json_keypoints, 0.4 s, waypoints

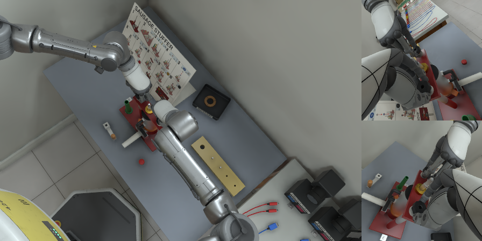R 584 14 264, 0 -1 -100, 29 96 -1, 12, tips 15 31 134, 16 70 135, 7 48 68, -11 46 60. L 606 144 262, 1 0 -100, 4 100 0, 21, tips 15 -31 134, 26 -69 136, 6 -69 135, -12 -47 60. Base. Camera 324 -217 1340, 27 15 -95, 65 -76 7
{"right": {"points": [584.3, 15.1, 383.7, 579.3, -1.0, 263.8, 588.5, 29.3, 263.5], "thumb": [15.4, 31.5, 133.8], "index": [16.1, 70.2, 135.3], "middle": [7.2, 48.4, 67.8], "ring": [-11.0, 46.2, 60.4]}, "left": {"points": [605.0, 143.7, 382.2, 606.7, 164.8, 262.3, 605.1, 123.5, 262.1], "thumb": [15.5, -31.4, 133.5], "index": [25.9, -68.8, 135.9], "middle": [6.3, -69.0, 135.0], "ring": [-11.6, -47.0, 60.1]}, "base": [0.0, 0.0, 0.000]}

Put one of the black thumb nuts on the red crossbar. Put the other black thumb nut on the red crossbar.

{"right": {"points": [584.5, 14.9, 383.6, 575.8, 9.4, 263.6, 592.4, 20.5, 263.6], "thumb": [13.4, 52.3, 126.9], "index": [19.6, 49.0, 128.3], "ring": [-11.0, 46.3, 60.4]}, "left": {"points": [606.2, 142.7, 382.1, 615.7, 151.7, 262.1, 595.8, 134.3, 262.1], "thumb": [14.9, -51.1, 126.8], "index": [23.7, -56.9, 132.4], "middle": [6.4, -59.9, 131.7], "ring": [-11.6, -47.1, 60.1]}, "base": [0.2, 0.0, 0.000]}
